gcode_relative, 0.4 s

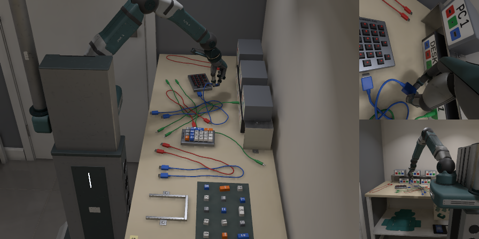R 328 -509 84, -29 7 -95, 69 -68 -26, 6, tips 19 32 125, 19 61 126, 7 45 62. Base. Camera -1418 -406 1184, 80 3 -60, 4 -100 0

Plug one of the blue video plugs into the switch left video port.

G91 G1 X-3.8 Y-15.7 Z-29.5 A-0.6 B-13.5 C-21.3 S0.0
M100 (thumb) -1.6 0.6 0.2
